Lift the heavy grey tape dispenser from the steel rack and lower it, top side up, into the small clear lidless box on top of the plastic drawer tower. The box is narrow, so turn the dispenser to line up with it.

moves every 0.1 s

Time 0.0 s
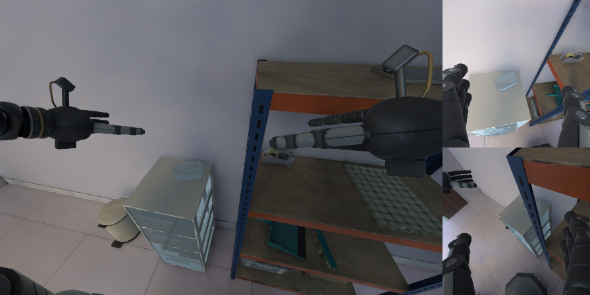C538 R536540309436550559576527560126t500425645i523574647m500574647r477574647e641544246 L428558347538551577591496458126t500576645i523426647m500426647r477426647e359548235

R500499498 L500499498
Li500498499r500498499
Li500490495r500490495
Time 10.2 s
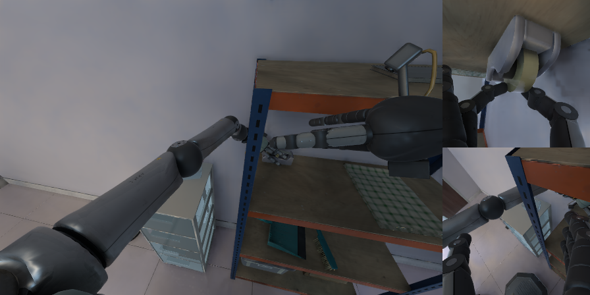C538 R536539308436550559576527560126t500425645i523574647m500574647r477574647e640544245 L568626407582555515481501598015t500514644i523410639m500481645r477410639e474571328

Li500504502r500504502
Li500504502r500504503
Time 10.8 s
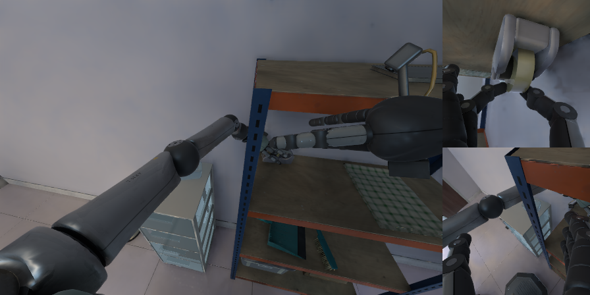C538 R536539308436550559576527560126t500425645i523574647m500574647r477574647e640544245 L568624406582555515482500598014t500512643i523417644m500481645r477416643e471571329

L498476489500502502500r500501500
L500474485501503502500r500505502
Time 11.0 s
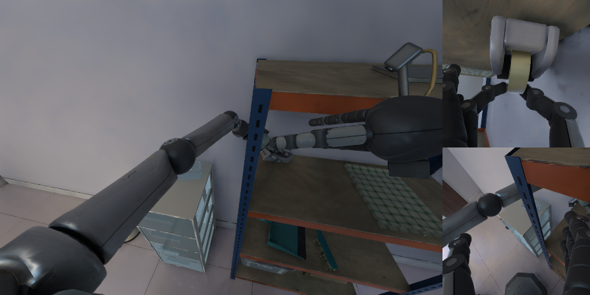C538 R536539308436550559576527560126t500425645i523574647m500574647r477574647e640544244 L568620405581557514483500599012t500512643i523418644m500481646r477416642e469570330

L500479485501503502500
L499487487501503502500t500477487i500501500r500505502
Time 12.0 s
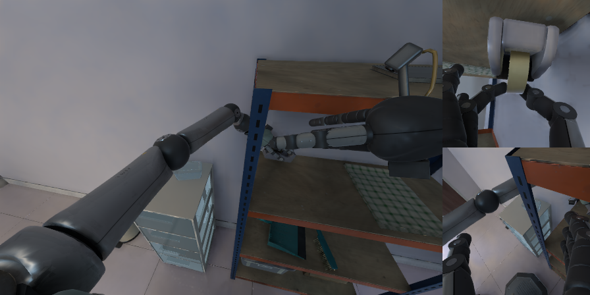C538 R536539308436550559576527560126t500425645i523574647m500574647r477574647e640544244 L569614400580559512487498599012t500512643i523422645m500482645r477422645e465568331

L497497496
hold
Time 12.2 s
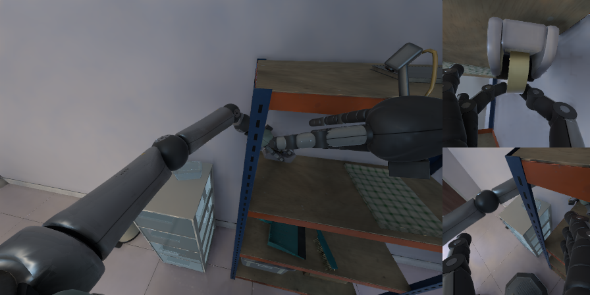C538 R536539308436550559576527560126t500425645i523574647m500574647r477574647e640544244 L569614400580559512487498599012t500512643i523422645m500482645r477422645e464568331

hold
hold
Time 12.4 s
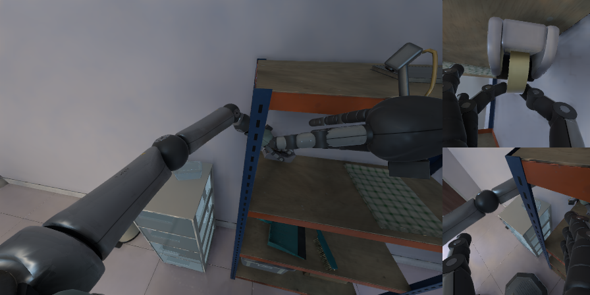C538 R536539308436550559576527560126t500425645i523574647m500574647r477574647e640544244 L569614400580559512487498599012t500512643i523422645m500482645r477422645e464568331

L494495494
L489492489
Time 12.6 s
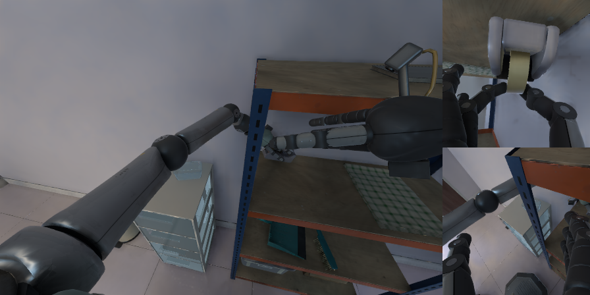C538 R536539308436550559576527560126t500425645i523574647m500574647r477574647e640544244 L568614399580559512487498599012t500512643i523422645m500482645r477422645e462569332

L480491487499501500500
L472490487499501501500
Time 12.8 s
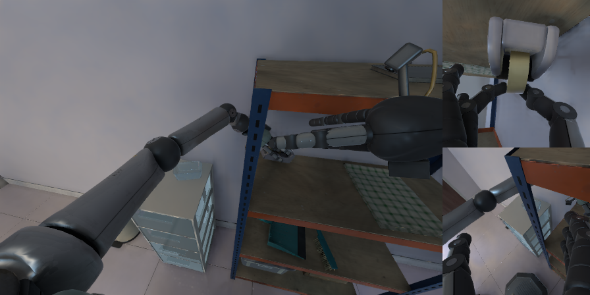C538 R536539308436550559576527560126t500425645i523574647m500574647r477574647e640544245 L565612397580559511487498599012t500512643i523422645m500482646r477422645e456571333

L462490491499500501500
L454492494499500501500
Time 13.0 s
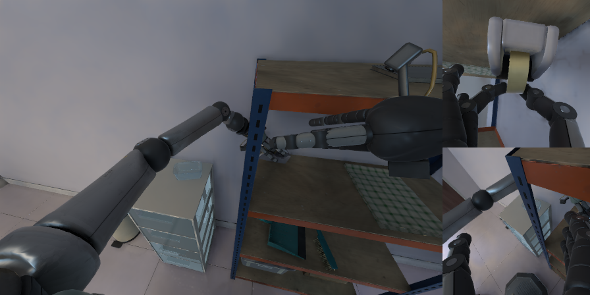C538 R536539308436550559576527560126t500425645i523574647m500574647r477574647e640544245 L560611395579560511487498599012t500512643i523422645m500482646r477422645e448572333

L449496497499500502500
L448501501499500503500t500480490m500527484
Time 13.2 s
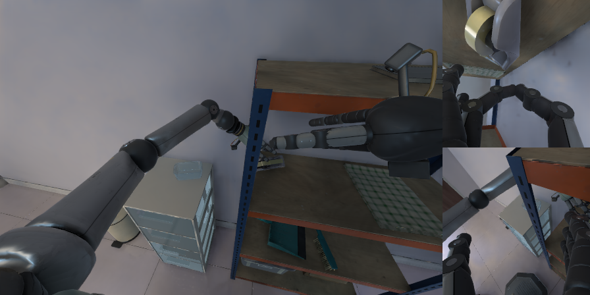C538 R536539308436550559576527560126t500425645i523574647m500574647r477574647e641544245 L547609395578561511487499599000t500506640i523422645m500495640r477422645e439573333

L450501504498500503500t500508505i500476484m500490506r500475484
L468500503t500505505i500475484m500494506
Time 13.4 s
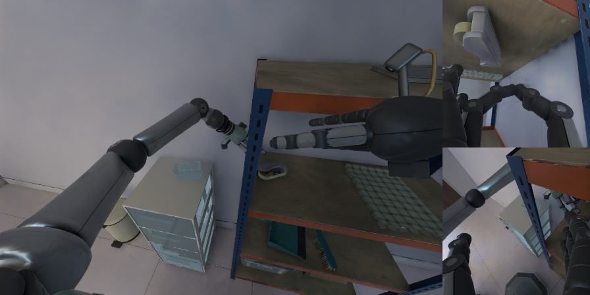C538 R536539308436550559576527560126t500425645i523574647m500574647r477574647e641544245 L536610396577563511487499599000t500506641i523417642m500493642r477416643e432573333

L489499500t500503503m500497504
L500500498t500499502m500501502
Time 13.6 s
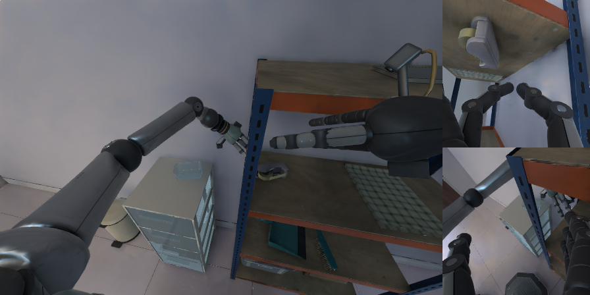C538 R536539308436550559576527560126t500425645i523574647m500574647r477574647e641544245 L533609396577563510487500599003t500510644i523399630m500489646r477399631e430573332

L500499498t500501501m500500501
L501500495500500499500t500507500m500495500
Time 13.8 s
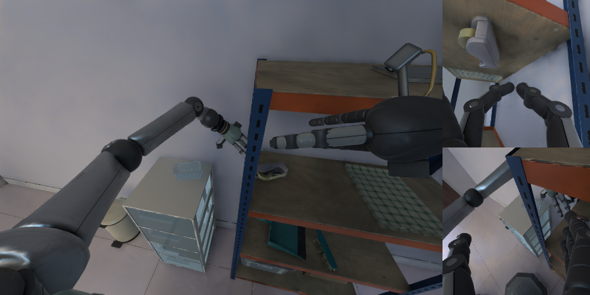C538 R536539308436550559576527560126t500425645i523574647m500574647r477574647e641544245 L533610396577563510487500599002t500509645i523397629m500490647r477398630e430573332

L502502491500500498500t500511500m500492500
L503504488500500498500t500513500m500489500
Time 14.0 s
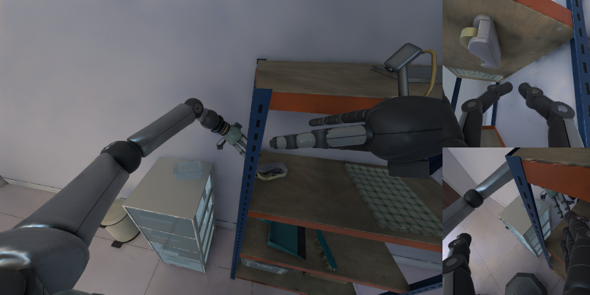C538 R536539308436550559576527560126t500425645i523574647m500574647r477574647e640544245 L534610395577562510487500599010t500514645i523397629m500486647r477398630e429574332

L504503487501500497500t500513500m500488500
L505504487501500497500t500513500m500488500
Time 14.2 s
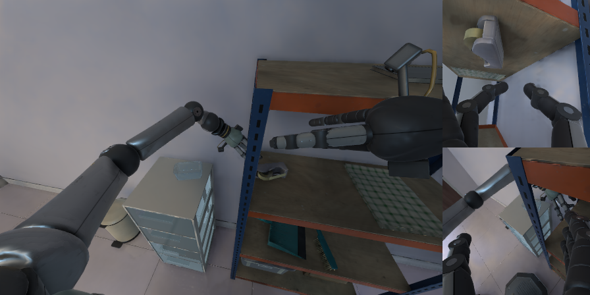C538 R536539308436550559576527560126t500425645i523574647m500574647r477574647e641544245 L535611392579561510487500599025t500521645i523397629m500479647r477398630e427577331

L505505486500500497500t500513500m500488500
L505506487500500497500t500513500m500488500
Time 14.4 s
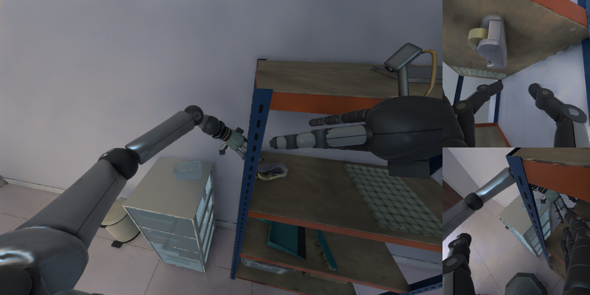C538 R536539308436550559576527560126t500425645i523574647m500574647r477574647e641544245 L536612389580559511487500599039t500529645i523397629m500472647r477398630e426580330

L504507487t500513500m500488500
L504506487501500498500t500513500m500488500
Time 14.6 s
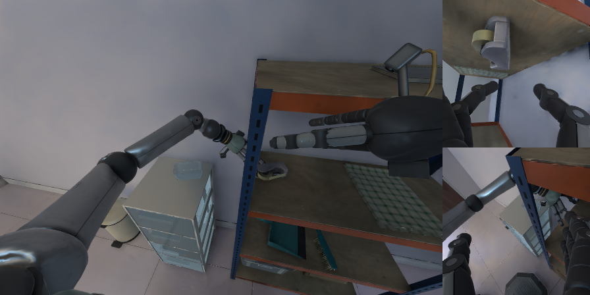C538 R536539308436550559576527560126t500425645i523574647m500574647r477574647e641544245 L537614387581558511487500599053t500536645i523397629m500465647r477398630e424582329

L504507487501500497500t500513500m500488500
L504507488500501497500t500512500m500489500
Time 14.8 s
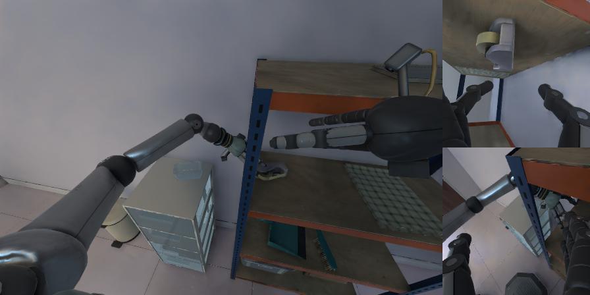C538 R536539308436550559576527560126t500425645i523574647m500574647r477574647e641544245 L538616384582556511487500599068t500543645i523397629m500458647r477398630e423585328

L504507488500501497500t500512500m500489500
L504507488t500510500m500491500
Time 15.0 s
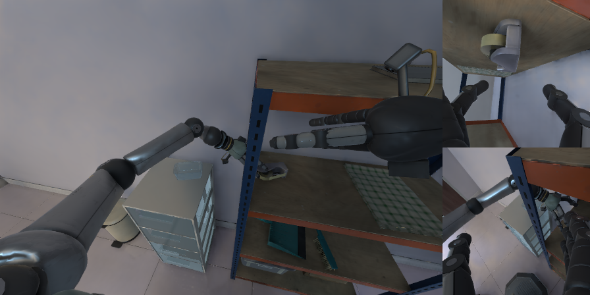C538 R536539308436550559576527560126t500425645i523574647m500574647r477574647e641544245 L540617382583555510488500599081t500550645i523397629m500451647r477398630e422587327

L504508488501500498500
L504508488501500497500
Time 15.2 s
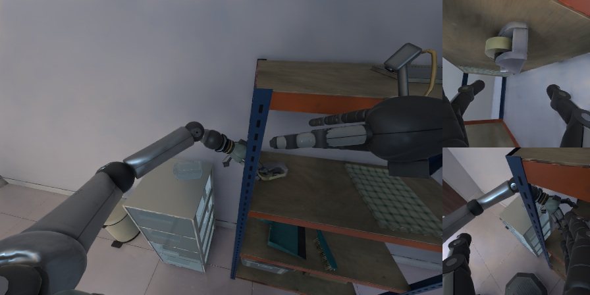C538 R536539308436550559576527560126t500425645i523574647m500574647r477574647e641544245 L541619379584553511488500599090t500555646i523397629m500446647r477398630e422589326

L504509489
L504508489500500498500
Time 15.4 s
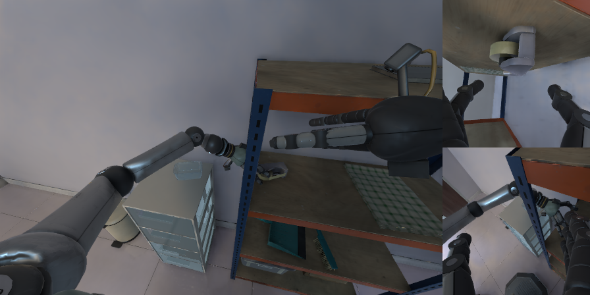C538 R536539308436550559576527560126t500425645i523574647m500574647r477574647e641544245 L542621377585552511487500599092t500555645i523397629m500446647r477398630e421592325

L503507490500500498500
L501505493
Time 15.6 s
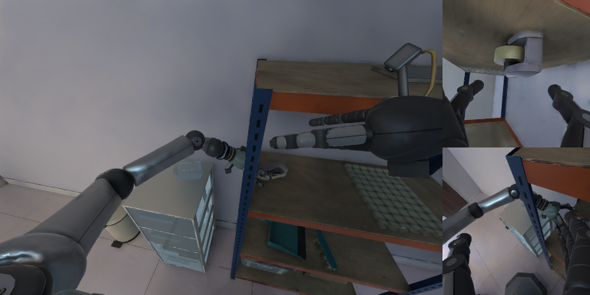C538 R536539308436550559576527560126t500425645i523574647m500574647r477574647e641544245 L543623375585551511487500599092t500556645i523397629m500446647r477398630e420594324

hold
hold
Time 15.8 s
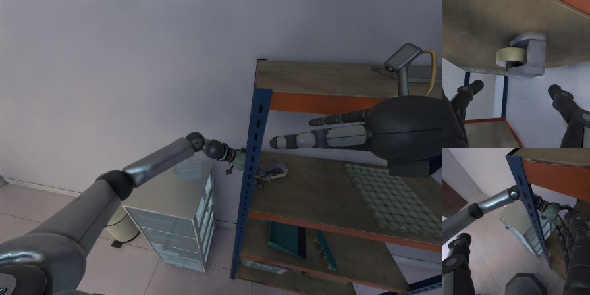C538 R536539308436550559576527560126t500425645i523574647m500574647r477574647e641544245 L543624375586551511487500599093t500556645i523397629m500446647r477398630e420594323

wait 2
L500499499
L501500500
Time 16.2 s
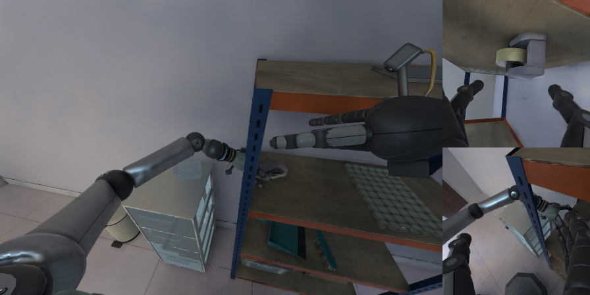C538 R536539308436550559576527560126t500425645i523574647m500574647r477574647e641544245 L543624375586551511487500599093t500556645i523397629m500446647r477398630e420594323

L500500501
hold
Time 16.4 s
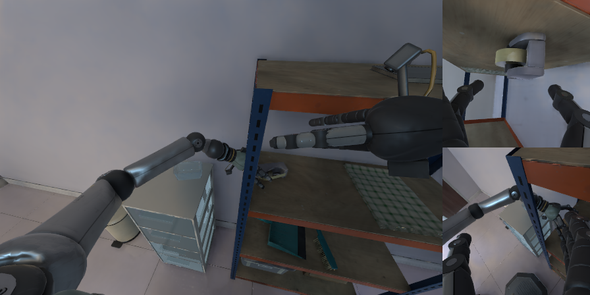C538 R536539308436550559576527560126t500425645i523574647m500574647r477574647e641544245 L543624375586551511487500599093t500556645i523397629m500446647r477398630e421594323

L499499499
hold
L500500498t500498499m500501499
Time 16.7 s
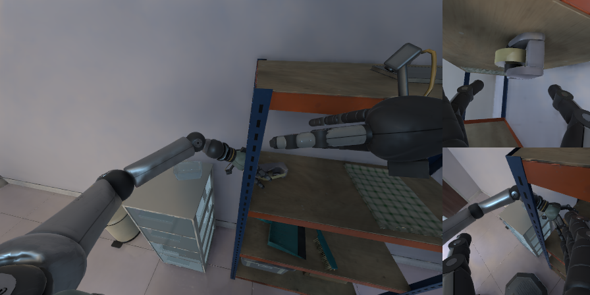C538 R536539308436550559576527560126t500425645i523574647m500574647r477574647e641544245 L543624375586551511487500599093t500556645i523397629m500446647r477398630e421594323

L504502499500500499500t500498500m500501500
L509506499t500492500i500502502m500509500r500501501
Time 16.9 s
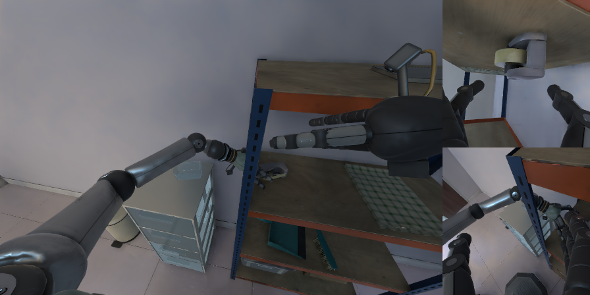C538 R536539308436550559576527560126t500425645i523574647m500574647r477574647e641544245 L545625375586550511488500599090t500554645i523397629m500447647r477398630e422594323

L512511499t500499500i500501500m500501500r500499499
L513514500t500497500i500501501m500506500r500500499
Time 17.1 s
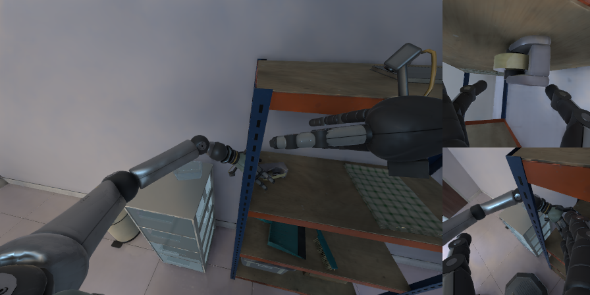C538 R536539308436550559576527560126t500425645i523574647m500574647r477574647e641544245 L548628375586550511488500599084t500552645i523399631m500450647r477398630e424596324

L511514500t500502500i500499499m500497500r500499499
L507513500i500497497r500498498
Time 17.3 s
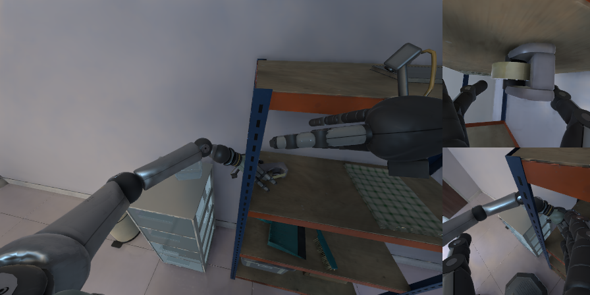C538 R536539308436550559576527560126t500425645i523574647m500574647r477574647e640544245 L550631375586550511488500599085t500552645i523399631m500450647r477400632e426597323

L504511499i500498498
L503508499i500498498
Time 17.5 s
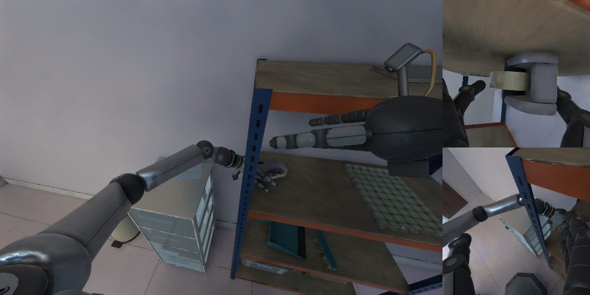C538 R536539308436550559576527560126t500425645i523574647m500574647r477574647e641544245 L551633375586550511488500599087t500553645i523400631m500448647r477400631e428598323

L501503499i500497497
hold
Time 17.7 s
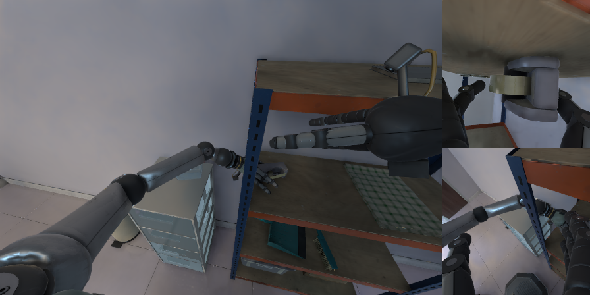C538 R536539308436550559576527560126t500425645i523574647m500574647r477574647e641544245 L551634375586550511488500599087t500553645i523400631m500448647r477399631e428598323

L499499499
hold
Lt500498500i500498498m500501500r500498498
L499498500500501500500t500495500m500504500
L499498501
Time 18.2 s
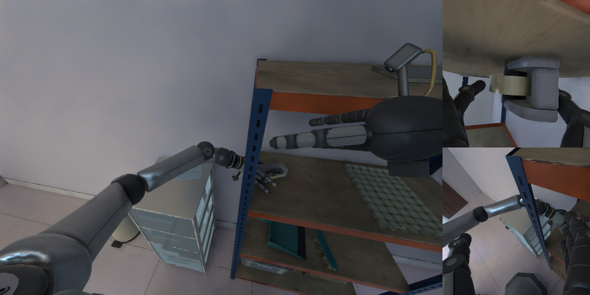C538 R536539308436550559576527560126t500425645i523574647m500574647r477574647e641544245 L551634376586550510488500599085t500552645i523400632m500449647r477400631e429598323

L500498501501501500500m500504500
Lm500504500
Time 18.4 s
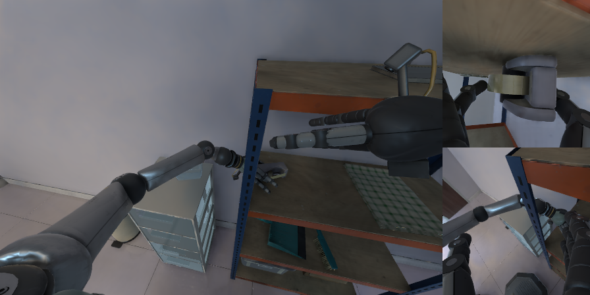C538 R536539308436550559576527560126t500425645i523574647m500574647r477574647e641544245 L552634376586550510489500599080t500549645i523400632m500452647r477400632e429598324

L499499499m500504500
Lt500498500m500504500
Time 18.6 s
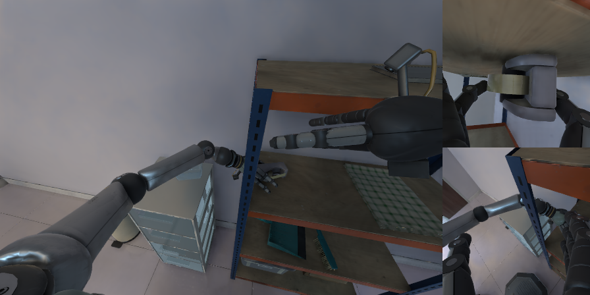C538 R536539308436550559576527560126t500425645i523574647m500574647r477574647e641544245 L552634376586550510489499599077t500549645i523400632m500454647r477400632e429598324

Lt500497500m500504500
Lt500497500m500505500
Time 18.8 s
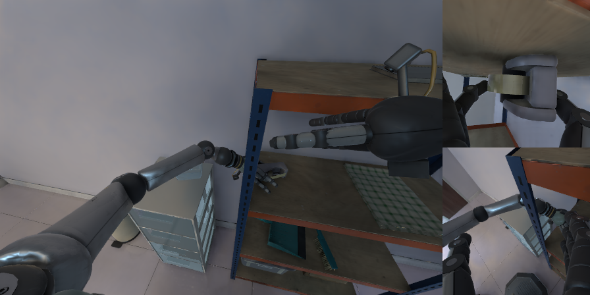C538 R536539308436550559576527560126t500425645i523574647m500574647r477574647e641544245 L552634376586550510489499599074t500547645i523400632m500456647r477400632e429598324

Lt500497500m500499500
Lt500497500m500499500
hold
Lt500497500
Lt500496500
Lt500496500
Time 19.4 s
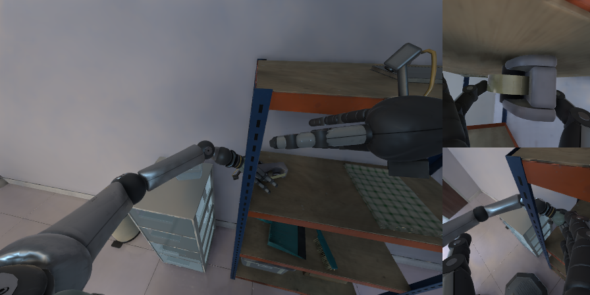C538 R536539308436550559576527560126t500425645i523574647m500574647r477574647e641544245 L552634376586550510489499599071t500543645i523400632m500454647r477400632e429598324

Lt500496500
Lt500494499i500498498m500511499r500498498
Lt500482497i500501500m500530495r500501500
Lt500470493i500503503m500546487r500504503
